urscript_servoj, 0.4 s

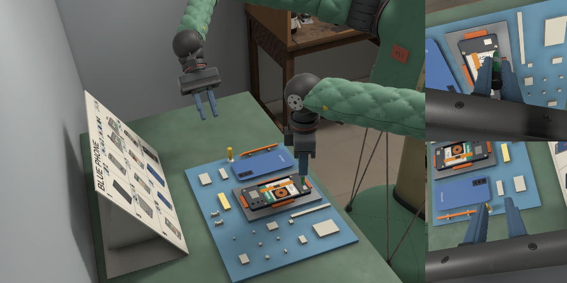R joints 107 59 -104 110 -58 48 -34, 765 -188 158, 19 68 -71, 96 -26 0, 24. L joints 108 41 -101 114 102 -85 -148, 688 108 113, 0 0 -100, 64 77 0, 12. Torso joints 540. Camera 1265 716 829, -39 -70 -60, -83 55 -10
servoj([1.8753, 1.0296, -1.8139, 1.9256, -1.0189, 0.8351, -0.5956]) # right
rq_move(199) # right
servoj([1.8775, 0.7131, -1.7682, 1.9920, 1.7736, -1.4829, -2.5915]) # left
rq_move(227) # left
set_torso([0.540])

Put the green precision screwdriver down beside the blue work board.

servoj([1.8767, 1.0315, -1.8138, 1.9283, -1.0197, 0.8349, -0.5945]) # right
servoj([1.8923, 0.7150, -1.7460, 1.9844, 1.8011, -1.5064, -2.5904]) # left
rq_move(255) # left
